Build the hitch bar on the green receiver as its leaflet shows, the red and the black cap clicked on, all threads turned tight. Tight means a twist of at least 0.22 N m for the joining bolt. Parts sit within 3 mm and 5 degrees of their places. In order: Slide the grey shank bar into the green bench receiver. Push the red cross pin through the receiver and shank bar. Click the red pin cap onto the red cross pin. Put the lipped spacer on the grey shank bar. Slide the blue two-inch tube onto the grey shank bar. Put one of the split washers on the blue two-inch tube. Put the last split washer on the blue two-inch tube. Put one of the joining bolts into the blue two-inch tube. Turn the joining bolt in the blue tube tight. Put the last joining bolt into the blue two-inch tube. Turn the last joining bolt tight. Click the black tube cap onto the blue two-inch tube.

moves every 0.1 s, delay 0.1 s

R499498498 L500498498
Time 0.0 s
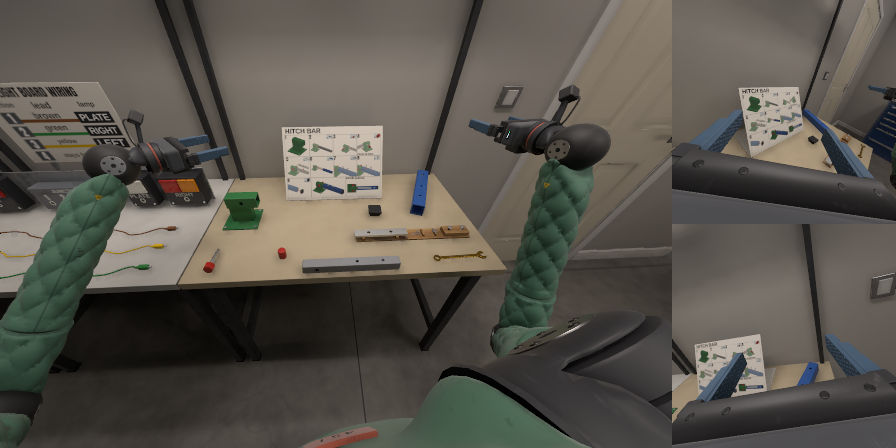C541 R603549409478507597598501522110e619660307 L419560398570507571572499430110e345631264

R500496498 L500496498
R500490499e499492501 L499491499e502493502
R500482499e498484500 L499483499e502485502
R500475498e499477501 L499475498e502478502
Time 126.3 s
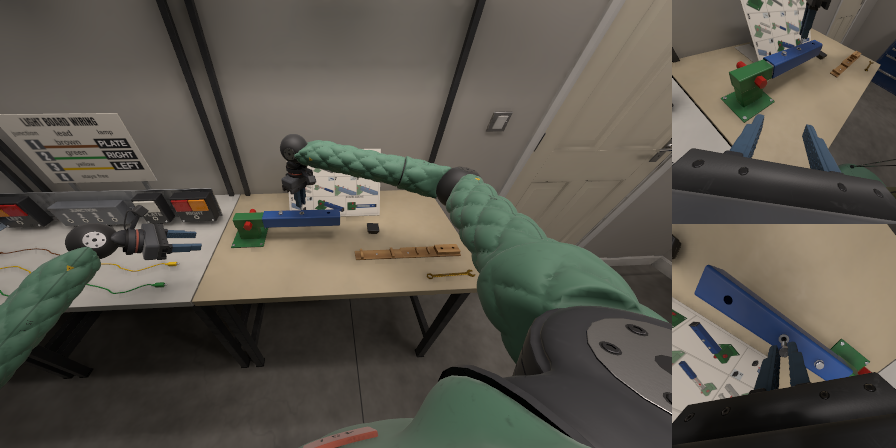C542 R465630421500600500440500420013e586585381 L393626370567552552561500421055e331630222

hold
hold
hold
hold
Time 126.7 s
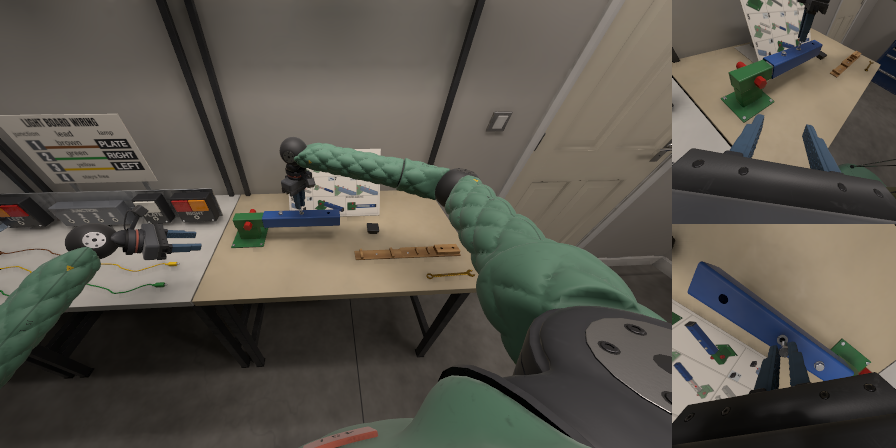C542 R465631421499600500440500420013e585585381 L392626371567553552561500421055e331630222

R502499500
R503499500
R503499500499500500500
hold
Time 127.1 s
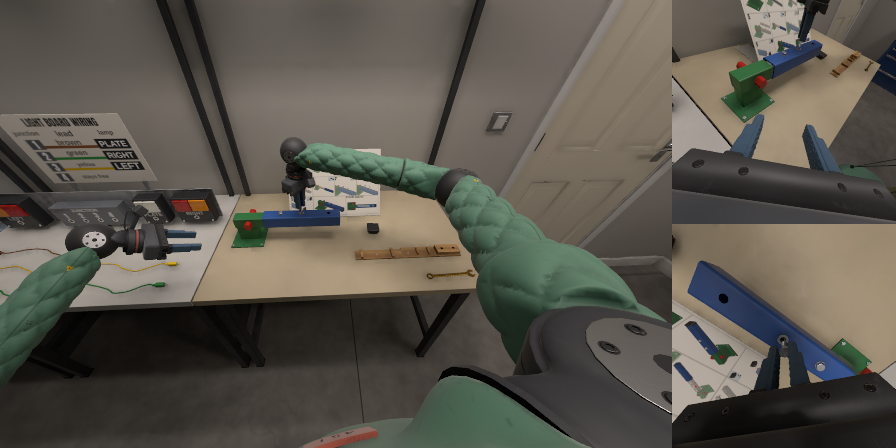C542 R465631421499600500440500420013e586585381 L393626371567552552561500421055e331630222

hold
hold
R501500499501498500500
R501502499501496500500
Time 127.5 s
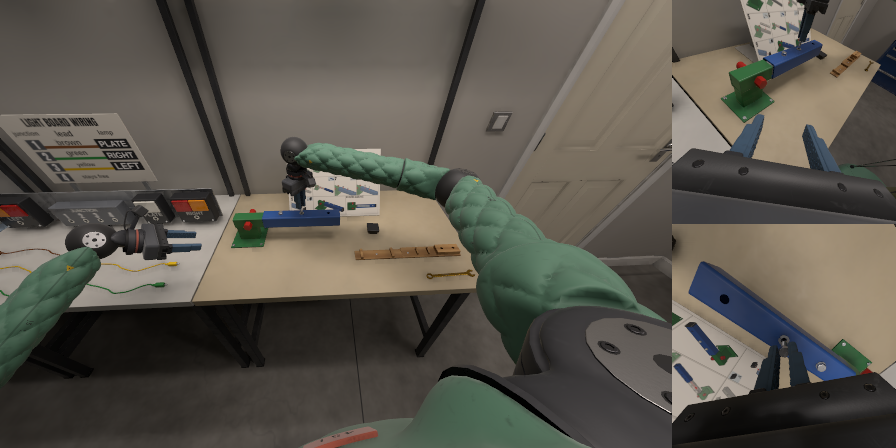C542 R466631421500600500441500419013e586585381 L392626371567552552561500421055e331630222

R501503499500495501500
R502504500500494501500
R502504500500494500500
R501504499500494500500
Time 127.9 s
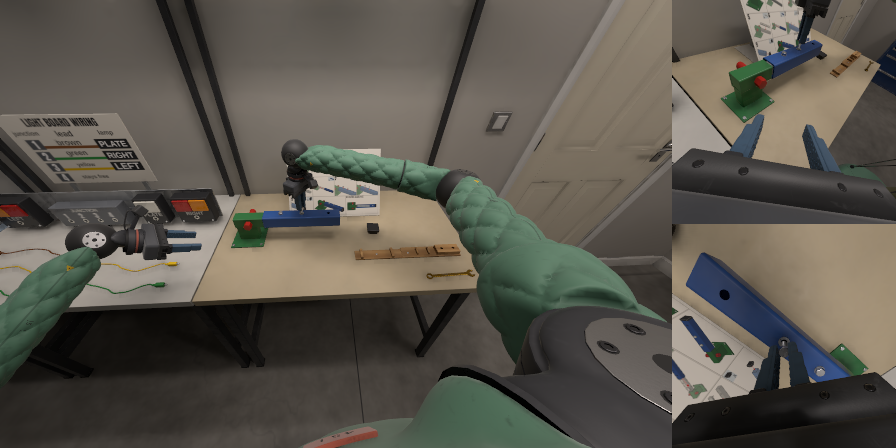C542 R466633421499600500448499415013e586586381 L392626371567553552561500421055e331630222

R500505499500494500500
R500505499500494500500
R500504499500495500500
R501502499
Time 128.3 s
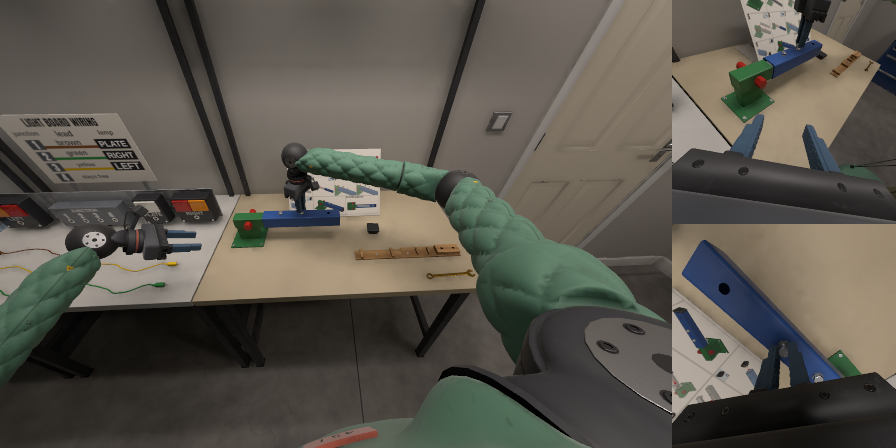C542 R465636421499600500455499411013e586587381 L392626371567552552561500421055e331630222

R501501500
R501501500
hold
hold
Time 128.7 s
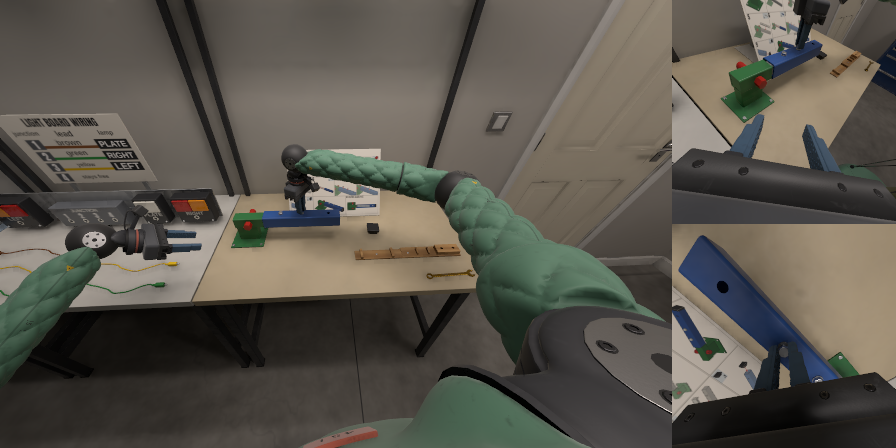C542 R465637421499600500455499410013e586587381 L392626371567552552561500421055e331630222

R501500499500523500500
R501500499500545500500
R501500500500554500500
R501500500500556500500
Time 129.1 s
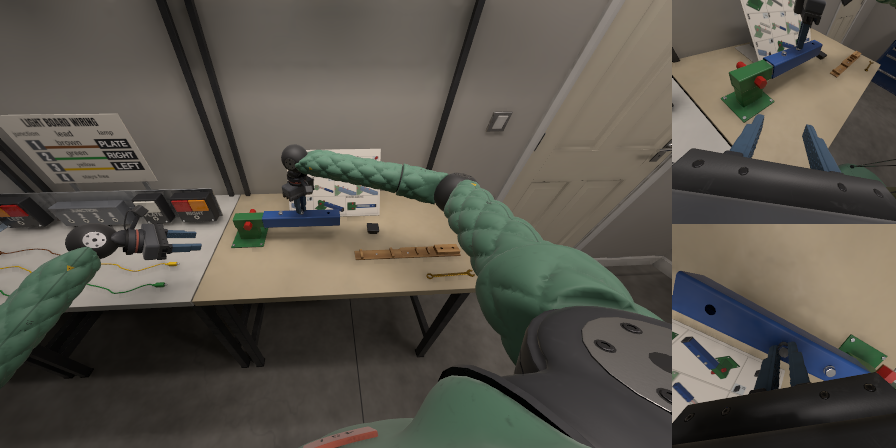C542 R465637421499600500417499444013e585589380 L392626371567552552561500421055e331630222

R501500500500556500500
R501500500500555500500
R502500500500557500500
R502500500500556500500
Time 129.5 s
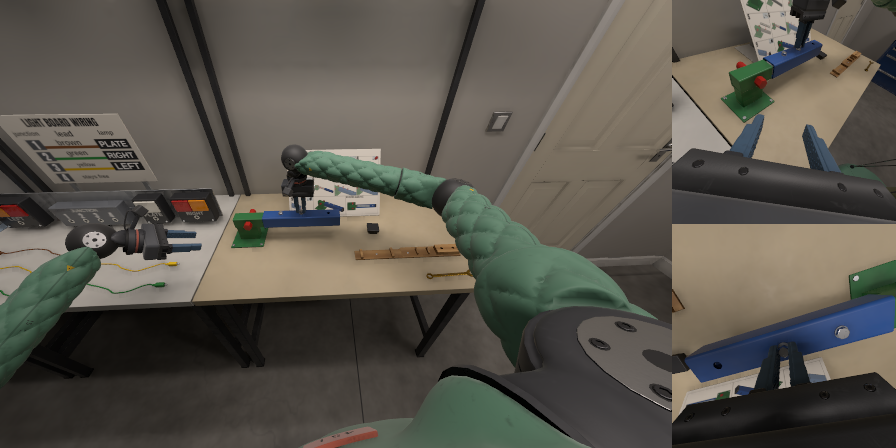C542 R465637421499600500403499523013e585593379 L392626371567552552561500421055e331630223

R502500500500556500500
R502500500500557500500e491517496
R502500500500557500500
R502500500500557500500
